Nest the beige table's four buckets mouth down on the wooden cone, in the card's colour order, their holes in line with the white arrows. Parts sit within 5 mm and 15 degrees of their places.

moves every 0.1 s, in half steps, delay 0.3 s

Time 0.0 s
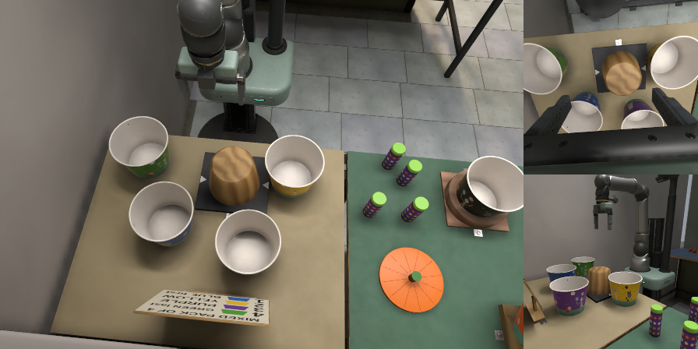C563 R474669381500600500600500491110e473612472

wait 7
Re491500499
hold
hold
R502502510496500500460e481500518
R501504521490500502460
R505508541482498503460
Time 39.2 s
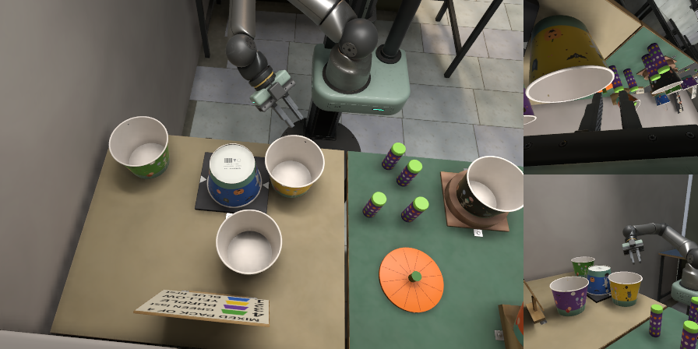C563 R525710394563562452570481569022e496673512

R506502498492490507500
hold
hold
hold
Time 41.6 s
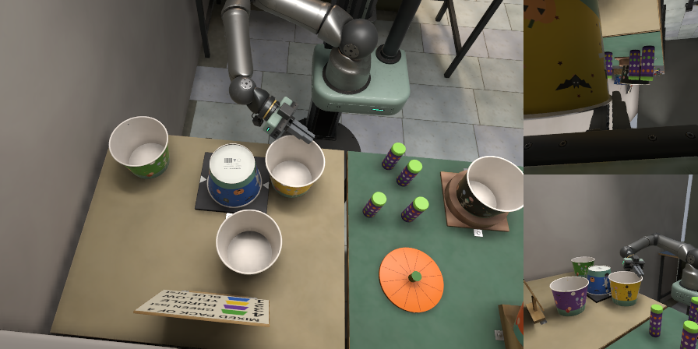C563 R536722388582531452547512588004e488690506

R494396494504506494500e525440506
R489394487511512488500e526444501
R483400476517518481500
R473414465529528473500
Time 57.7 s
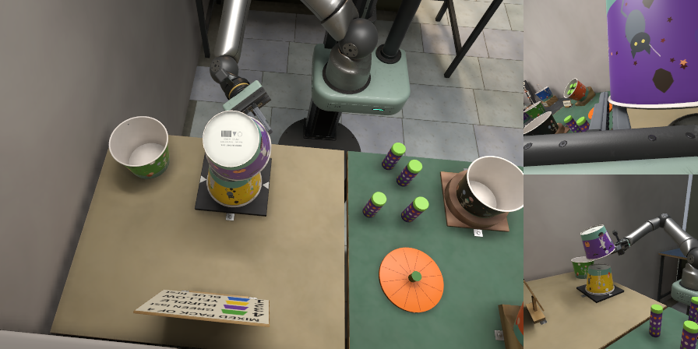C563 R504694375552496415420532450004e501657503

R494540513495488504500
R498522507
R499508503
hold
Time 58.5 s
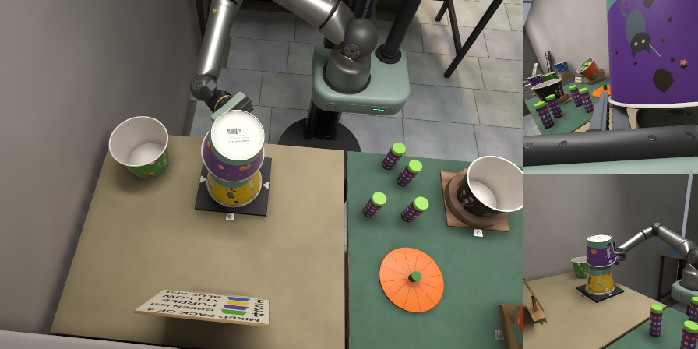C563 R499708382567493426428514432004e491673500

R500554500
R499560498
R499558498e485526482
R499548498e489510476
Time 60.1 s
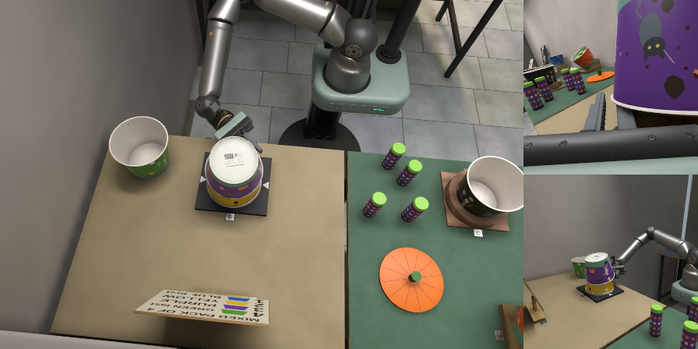C563 R499730381566495425426515434013e486680492

R502526506525514506500
R502528506525514504500
R501526508527512503500
R500526506527512503500
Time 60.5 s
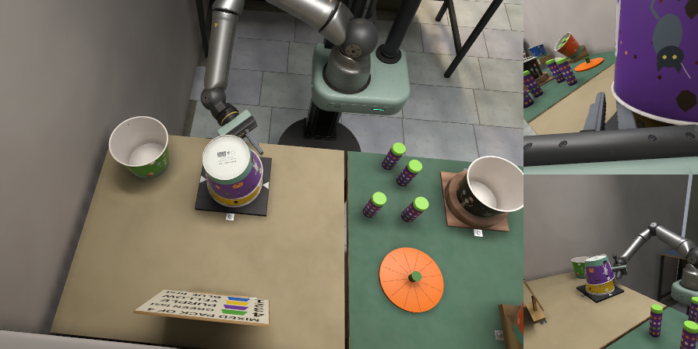C563 R499735382558511419419522445013e489672494

R502526506527512503500
R500526506527512503500
R500522506522512503500
R503514508515508501500
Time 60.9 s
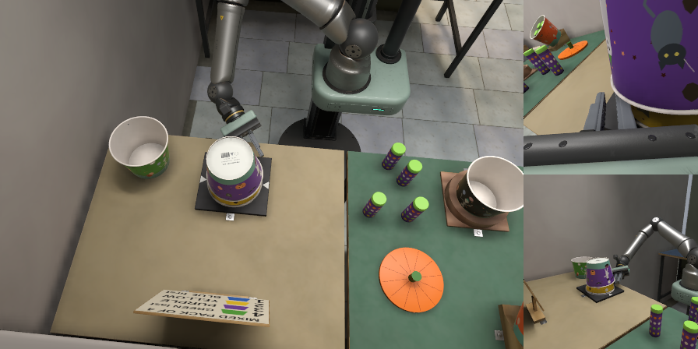C563 R500741383549529418414530459013e493663493

R505508509509504501500
R505500513e512482498
R503490520e517480505
R499476528
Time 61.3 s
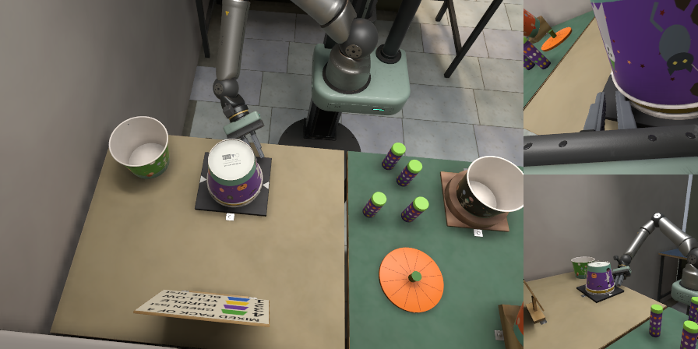C563 R500745385543541420411534470013e497656490

R491460533
R483438529498498505500
R476418523496496508500
R473404518495494510500
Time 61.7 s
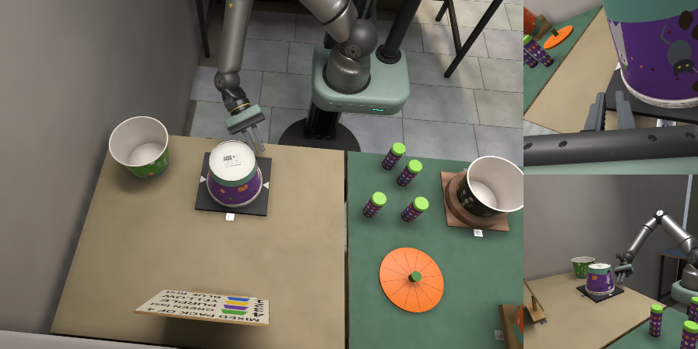C563 R500742390542542420411534471013e501651492

R469396515493492511500e559444494
R469392513493492511500e556450491
R471398513493494511500e551460495
R478420510493496509500e537474495
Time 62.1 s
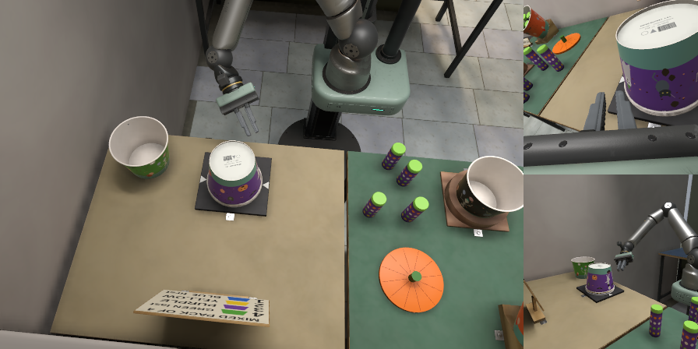C563 R494723395542543420410527467013e512640494

R485446505496496506500
R492474501
R498492501498498501500
hold
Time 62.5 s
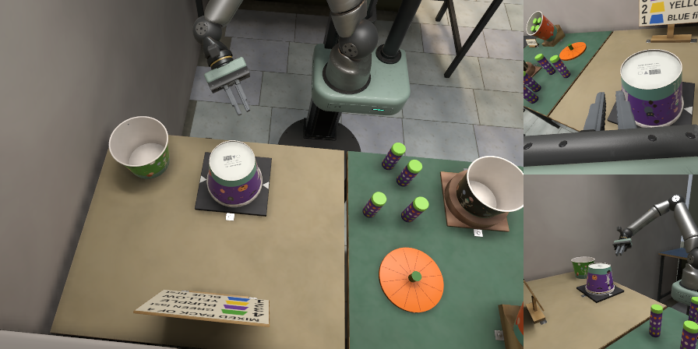C563 R489703398542543420409518462013e524630492

hold
R495500498499506492509
R490500495500512483500
R480502492501522468500
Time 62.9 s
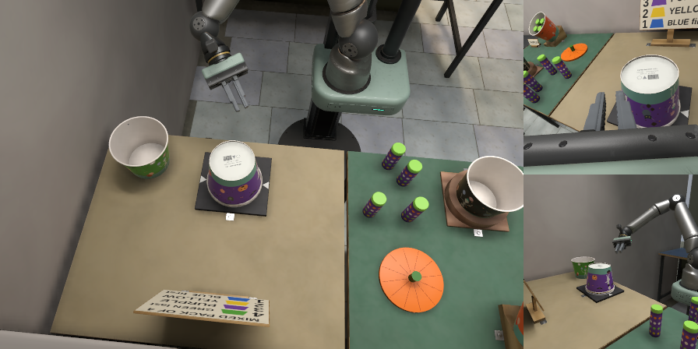C563 R488701398543542420410517461013e525629492

R473502489501528455500
R468502488500532445500
R466500487498534439500e474522509
R461502486499534437500e471526514
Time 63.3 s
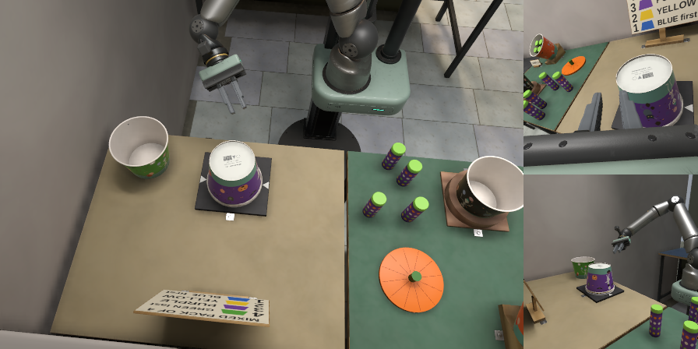C563 R485701397539535415410535473022e523631493

R461502486498532435500e468536528
R460502489497530433500e473536525
R457502488499528432500
R457504486499526432500
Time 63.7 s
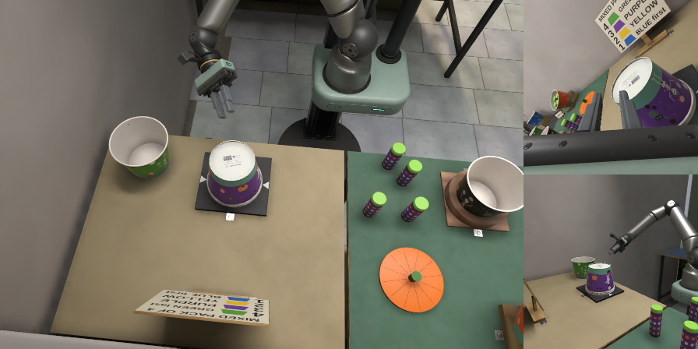C563 R477702393529518406432573493022e516637496

R457504488499526432500
R457508488501524432500
R457508488503522431500e486518509
R455508488505524430500
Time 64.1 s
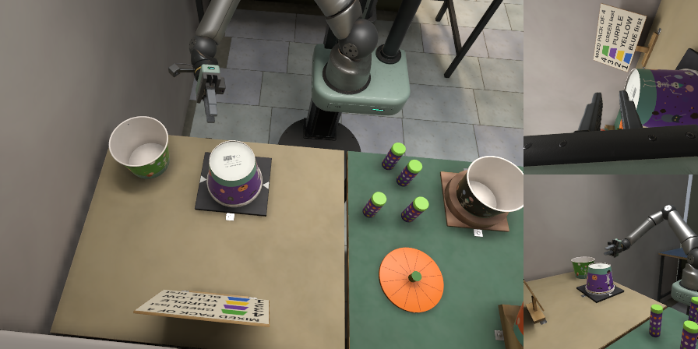C563 R468702391514505401478597502022e510644499

R456508490507524430500
R459512487508524432500
R455512488508526433500
R458510489508528433500
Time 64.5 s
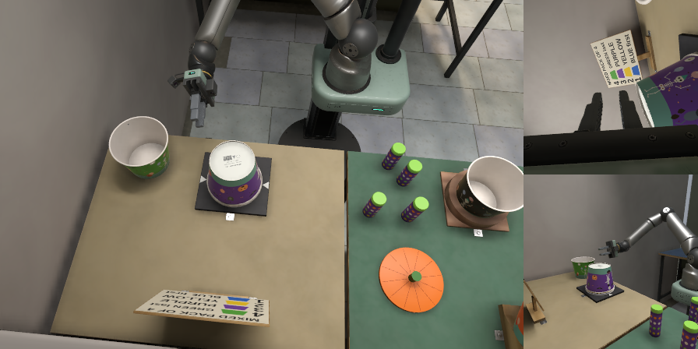C563 R458704388498504400532595504022e508647500

R461512491508530433500e505490490
R461514493509532435500e506488487
R461512493510532437500
R467510491507530442500
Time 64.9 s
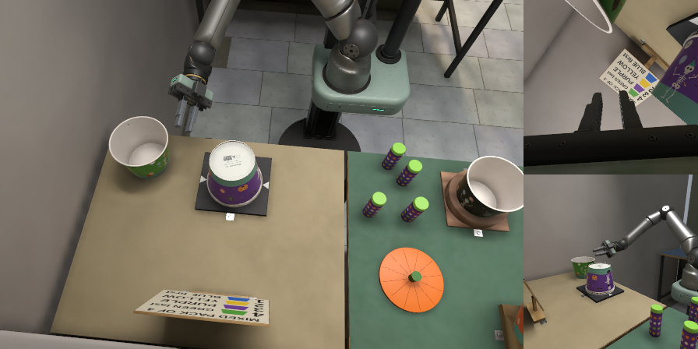C563 R448707385483515403575566497022e508644496

R468510494505530449500e501494485
R478508497504524463500e500498494
R485504499500516477500
R495502498500508489500
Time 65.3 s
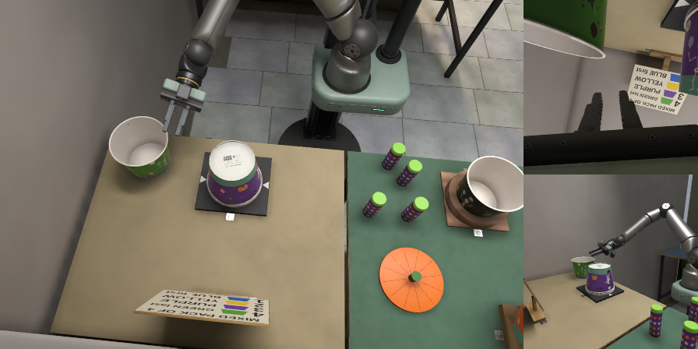C563 R440709384471532410594526479022e510641491

hold
hold
R500500500
hold
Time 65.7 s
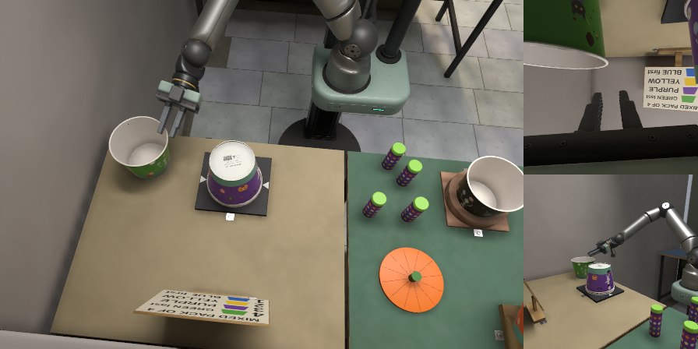C563 R438710383467537413595512470022e510640489

R496506495
R494514489498498501500
R490526482494498502500
R486532479492500503500
R487538481494500500500
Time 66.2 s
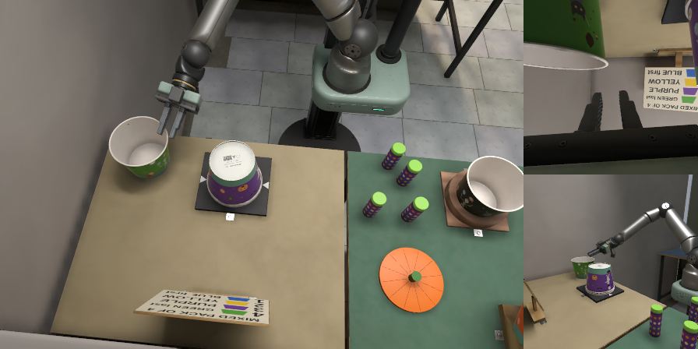C563 R437711382468537413595512470022e509641489

R490538484494500502496
R492530490496500501500
R494522496498500501496
R498510501498500501496
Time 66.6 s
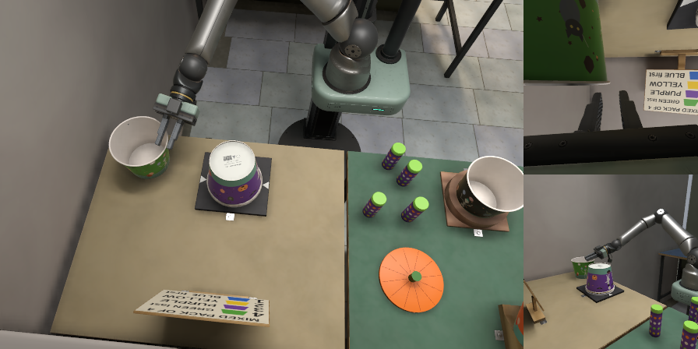C563 R435719378468533411595512470022e501650491

R499504503500500500496
R500500500500500500496
R499500498500500500497e502494493
R500500500500500500497
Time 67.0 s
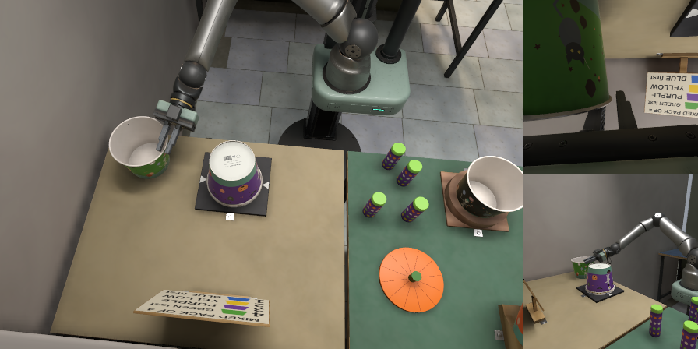C563 R434723377468531410595512470012e497656491

hold
R500500500500500500497
hold
R500496500
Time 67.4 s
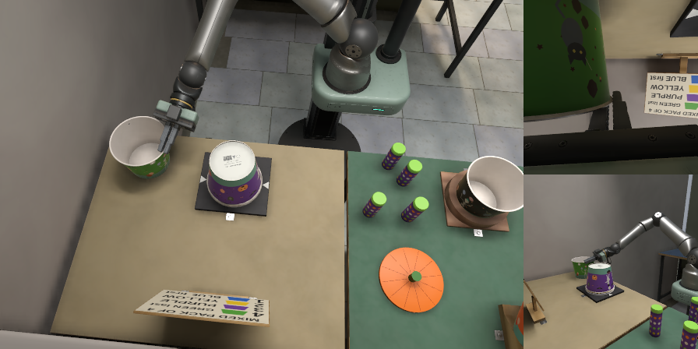C563 R434723377468531410595512470005e498655490

R500488500
R500476500499500498500
R504454501495504491505
R509432501490510482500
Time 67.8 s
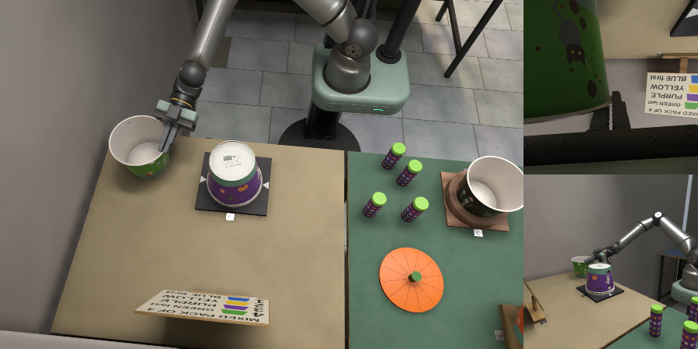C563 R434722377468531410595512470004e498655490

R513410500482516468500e542450504
R513398500476522456500e549448506
R515394501468526446500e551454512
R514394504463528437500e548462517
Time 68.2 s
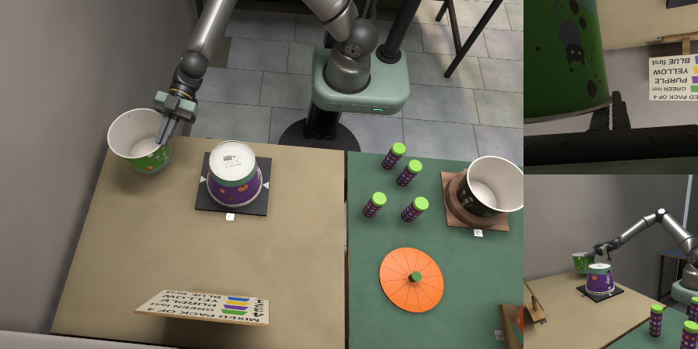C563 R435710377466529411593500464004e502649491

R514394504460526436500e544468523
R515398505460526436500e538476525
R513414508458524434500e535480521
R514436510456524435500e534480511
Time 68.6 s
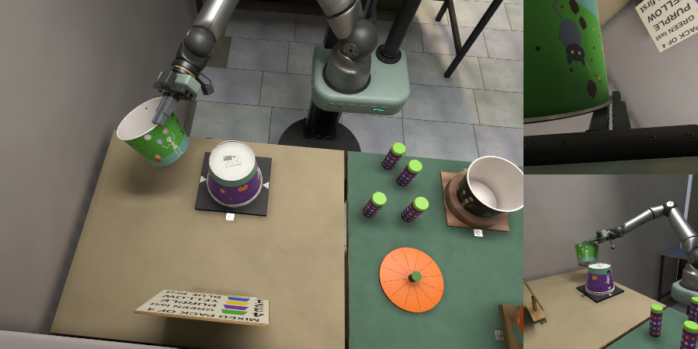C563 R438686378459523412574451453004e513639494

R516466509455522438500e534478501
R518492509455520440500e531478491
R518508509453520440500
R520518510453518438500
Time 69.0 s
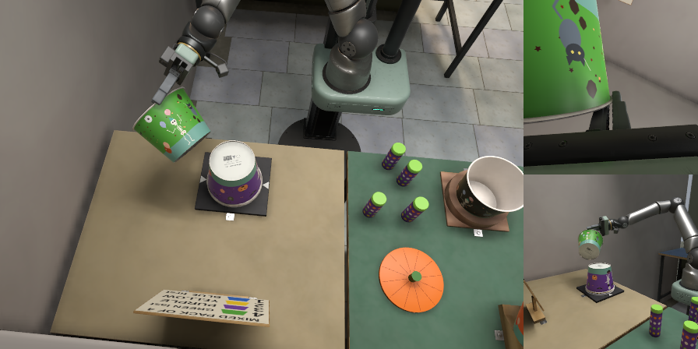C563 R442669380453516414530410467004e522633498

R522526509451516439500
R524532508451516441500e494506506
R527540505450514442500e484512508
R530548502448514442500e467528514
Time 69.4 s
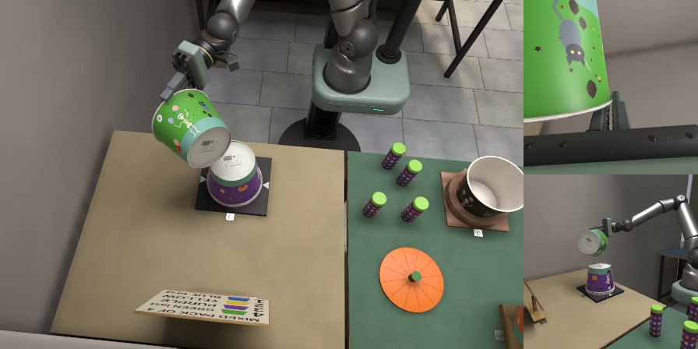C563 R446672382446509416481402501004e527630497

R532554501448512442500e450544522
R535556498446510445500e438560524
R535562498448508449500e426576520
R535568496452508453500e420590514
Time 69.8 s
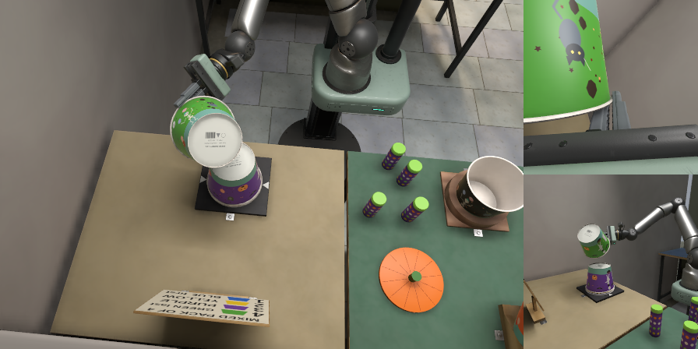C563 R453681383440502420443428541004e523634500

R532570495461506467500e422594502
R526568495473504478500
R516554497485504488500
R508536499
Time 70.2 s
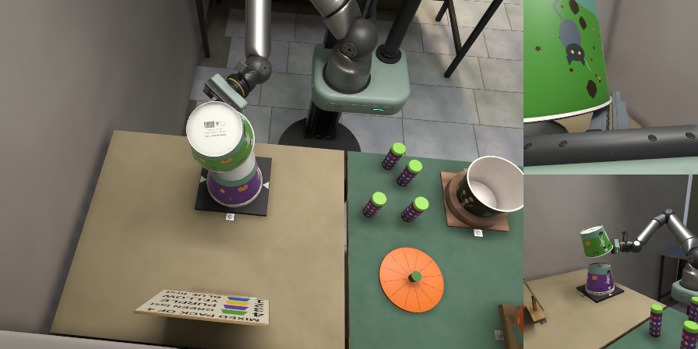C563 R460696382434496425428475565004e507650504

R504518499
R502506499
hold
hold
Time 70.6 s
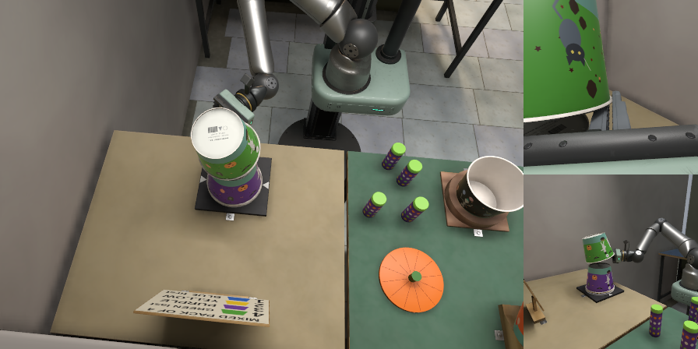C563 R464706382432494427428486568004e496665503

R500508500498500501500
R500522500
R500540500
R500554500e475542490
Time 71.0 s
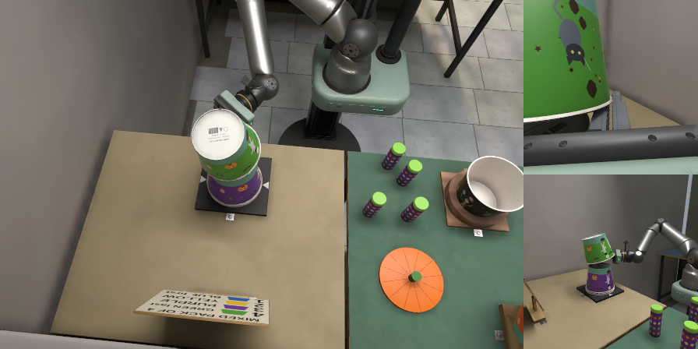C563 R464707381432494427428486568004e496665503

R499560498e475544483
R501558497
R501550497
R499540498e488516483
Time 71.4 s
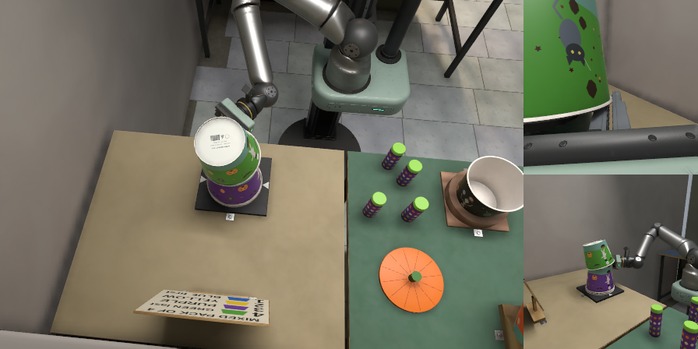C563 R464716381432493427428486568004e491673501

R500528500e494494477
R502516499502500499510e498488482
R500506500500500500509e499494490
R499502498500500500500
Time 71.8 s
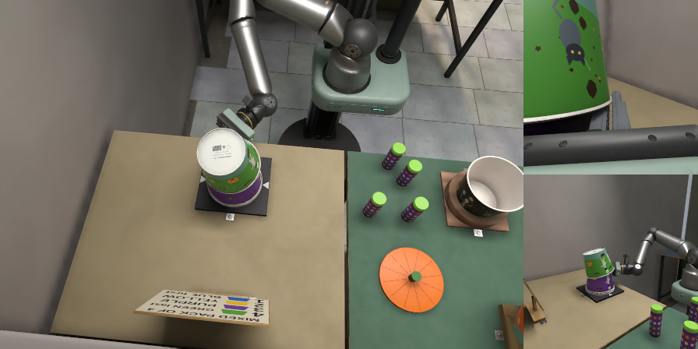C563 R464727381432493427428486568004e487681498

hold
R500500500
R501504502504496499500
R499510503509494497500
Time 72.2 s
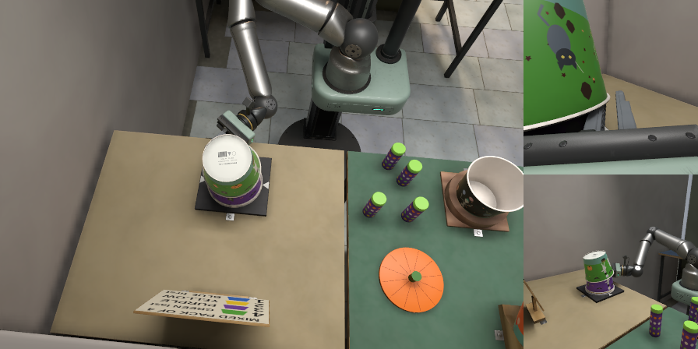C563 R464728381432493427428486568013e487680495

R497516503516490497500
R497520503521486495500
R498524507523486494500
R500526506526486495500e524450502
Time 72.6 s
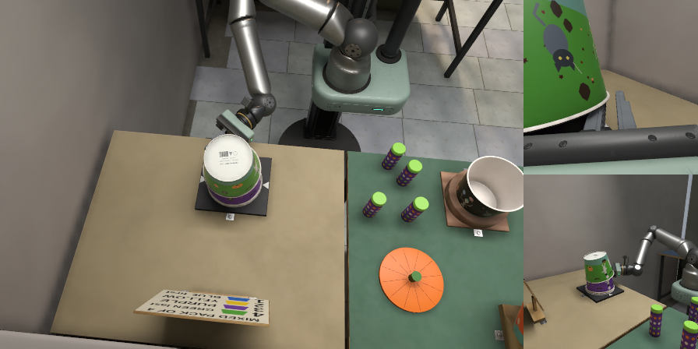C563 R464730381435498424425484565013e488678496

R500526506526486495500e523450494
R498526507526488495500
R498526507527488497500
R499526504527486497500
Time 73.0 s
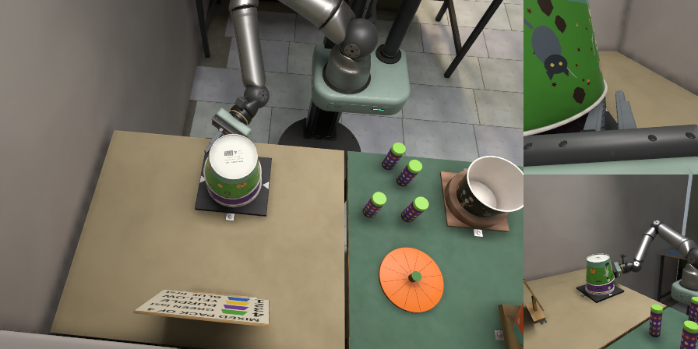C563 R464735382444515419418476552013e492668498

R500524506525488498500
R498522507523488498500
R498516505518492498500
R496510508510496499500
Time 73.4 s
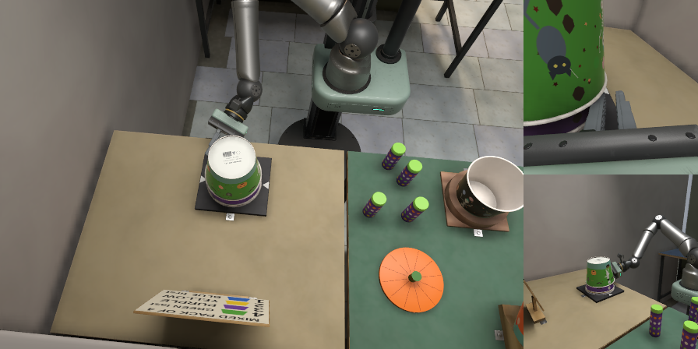C563 R463741384452532418413469539013e496660496

R498504511504498499500e508492504
R496494518502498499500
R500482525
R505468532
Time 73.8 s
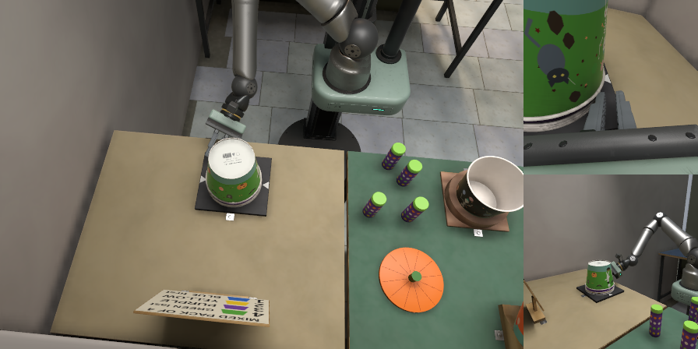C563 R463744385457542420411466530013e499655495

R510446528497502497500
R509424520495504493500e558452532
R508406512494506489500e568442525
R510402503494506489500e569448522
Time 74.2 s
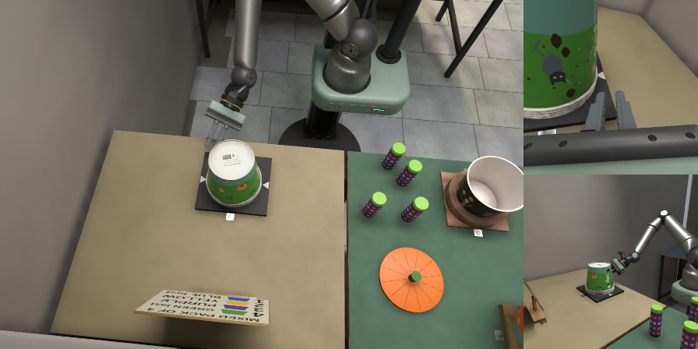C563 R463739391457542420411467530013e503652500

R504438501495504493500e545466507
Re519482493
R499492498499500498540
R504454501496502495540
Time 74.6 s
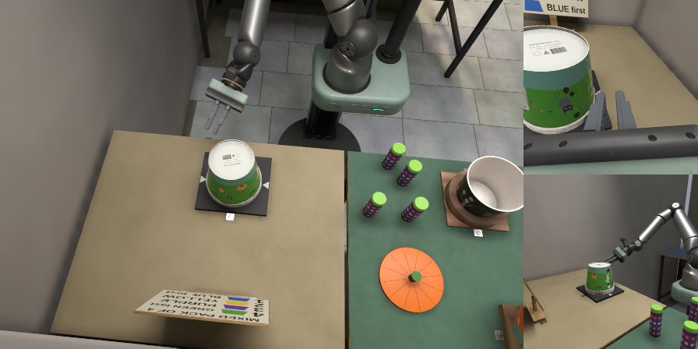C563 R465719394457542420410474535013e518640506

R507416502495504491540
R507422502495504491517e550474516
R504448501495504493500
R502474499
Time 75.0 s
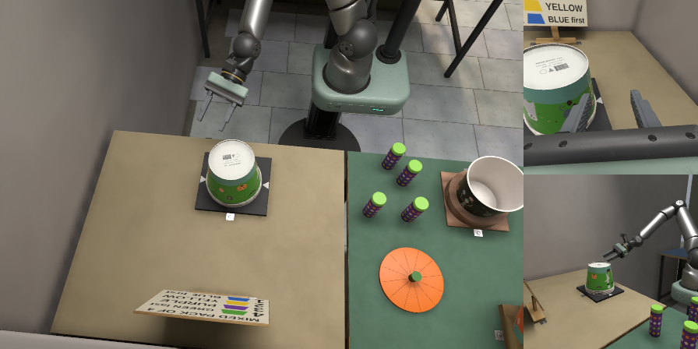C563 R466711394457542420410478537053e523637507

hold
hold
R500500500
hold
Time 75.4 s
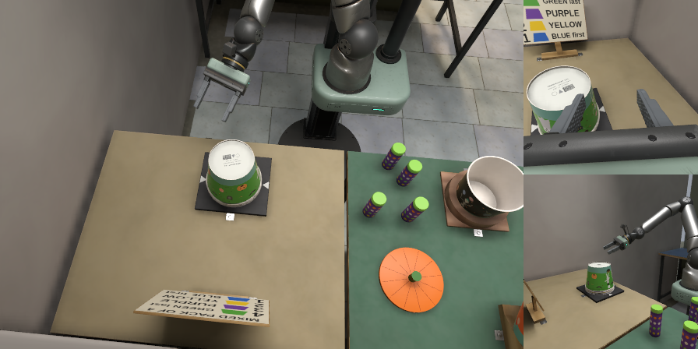C563 R467701394457542420410483539070e532632509

hold
hold
hold
hold
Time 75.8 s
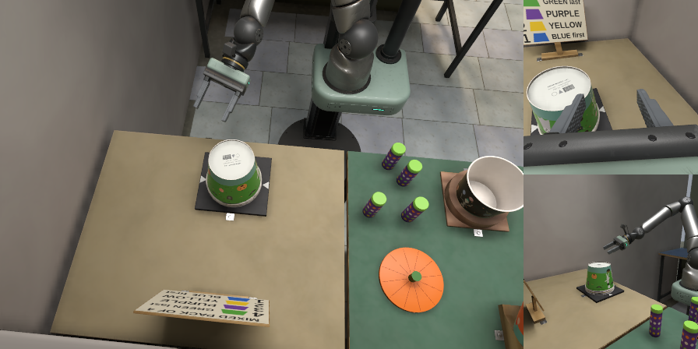C563 R467701394457542420410483539070e531633509

hold
hold
hold
hold
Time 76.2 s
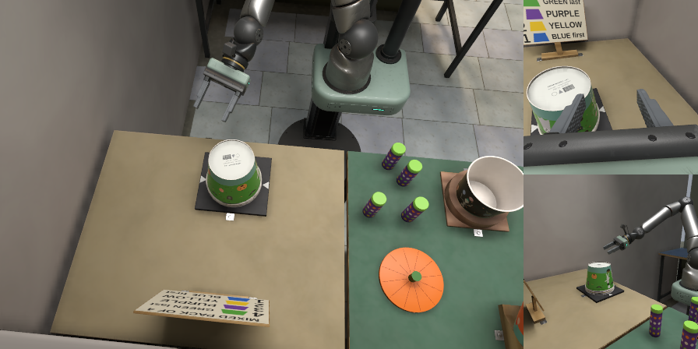C563 R467701394457542420410483539070e531633509

done
